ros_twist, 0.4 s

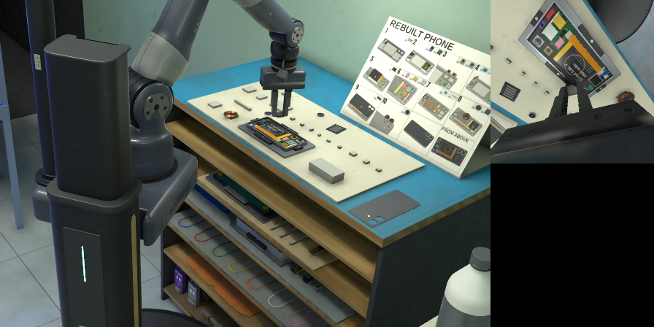R 430 -230 61, 0 0 -100, -47 88 0, 20. Base. Camera -1205 -588 879, 83 23 -51, 29 -95 6

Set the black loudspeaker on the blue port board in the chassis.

twist: {linear: {x: -0.023, y: 0.071, z: -0.013}, angular: {x: 0.00, y: 0.00, z: 0.65}}
gripper: {position: 0.012}
cmd_vel: {linear: {x: 0.000, y: 0.000}, angular: {z: 0.000}}
